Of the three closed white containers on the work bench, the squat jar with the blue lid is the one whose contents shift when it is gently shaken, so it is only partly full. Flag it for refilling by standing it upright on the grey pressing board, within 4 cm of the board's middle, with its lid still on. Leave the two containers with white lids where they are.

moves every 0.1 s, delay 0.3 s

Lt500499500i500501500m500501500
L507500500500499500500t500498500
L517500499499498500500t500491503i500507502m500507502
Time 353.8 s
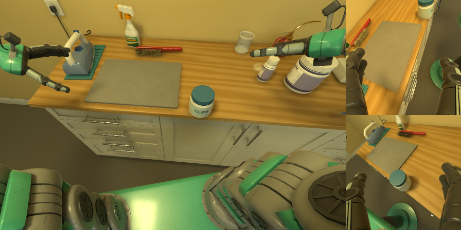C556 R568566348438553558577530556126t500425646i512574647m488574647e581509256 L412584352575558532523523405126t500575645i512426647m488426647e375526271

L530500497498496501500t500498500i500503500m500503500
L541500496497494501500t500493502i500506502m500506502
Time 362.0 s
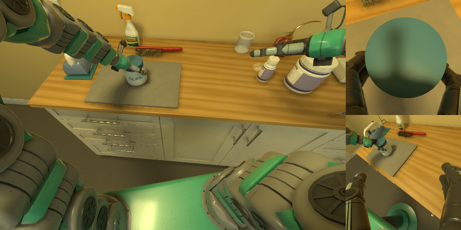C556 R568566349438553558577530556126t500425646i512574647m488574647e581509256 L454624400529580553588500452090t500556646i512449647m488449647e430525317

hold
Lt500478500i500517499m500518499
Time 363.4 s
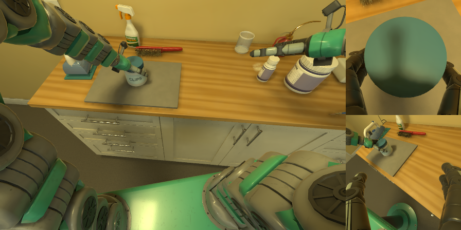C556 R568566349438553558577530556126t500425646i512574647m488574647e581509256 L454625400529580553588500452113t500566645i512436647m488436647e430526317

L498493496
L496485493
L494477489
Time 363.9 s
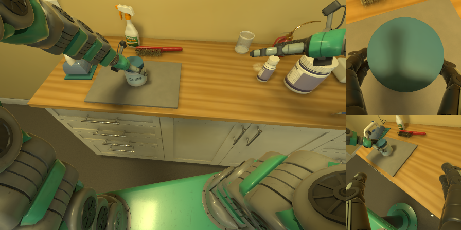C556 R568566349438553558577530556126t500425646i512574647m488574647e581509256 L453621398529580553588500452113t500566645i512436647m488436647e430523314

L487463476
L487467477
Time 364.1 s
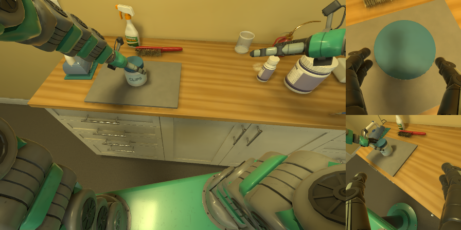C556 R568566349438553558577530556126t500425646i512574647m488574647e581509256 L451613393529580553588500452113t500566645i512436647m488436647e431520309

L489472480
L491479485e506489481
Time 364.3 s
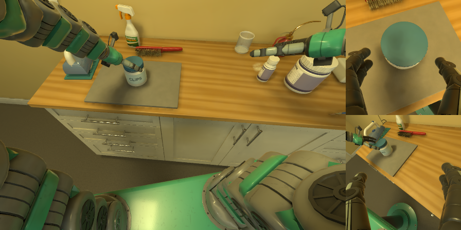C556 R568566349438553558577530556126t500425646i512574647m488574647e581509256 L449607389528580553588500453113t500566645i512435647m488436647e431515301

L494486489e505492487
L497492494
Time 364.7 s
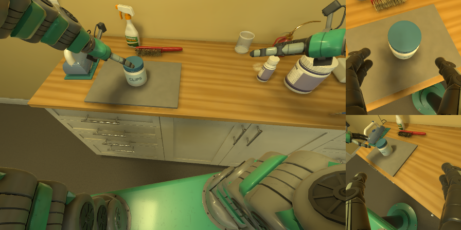C556 R568566349438553558577530556126t500425646i512574647m488574647e581509256 L445597382529580553588500452113t500566645i512435647m488436647e433510292

hold
hold
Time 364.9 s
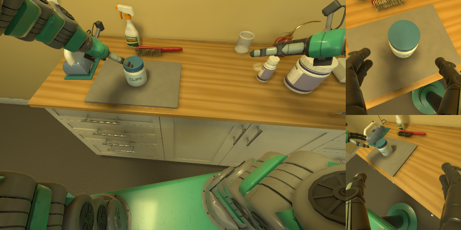C556 R568566349438553558577530556126t500425646i512574647m488574647e581509256 L444597382529580553588500452113t500566645i512435647m488436647e432509291

hold
hold
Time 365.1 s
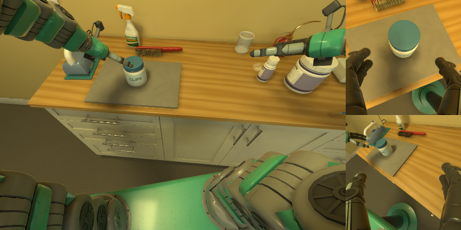C556 R568566349438553558577530556126t500425646i512574647m488574647e581509256 L444597382529580553588500452113t500566645i512435647m488436647e432509291

hold
hold
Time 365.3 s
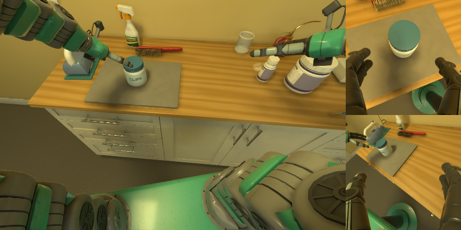C556 R568566349438553558577530556126t500425646i512574647m488574647e581509256 L444597382529580553588500452113t500566645i512435647m488436647e432509291

hold
hold
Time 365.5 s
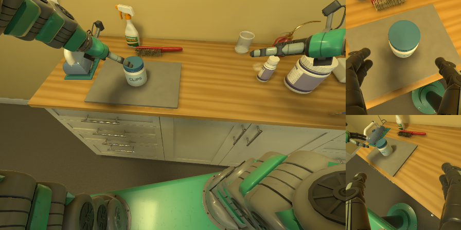C556 R568566349438553558577530556126t500425646i512574647m488574647e581509256 L444597382529580553588500452113t500566645i512435647m488436647e432509291

hold
hold
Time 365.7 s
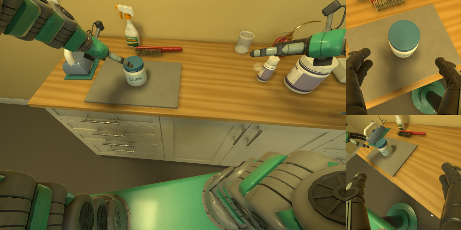C556 R568566349438553558577530556126t500425646i512574647m488574647e581509256 L444597382529580553588500452113t500566645i512435647m488436647e432509291

done
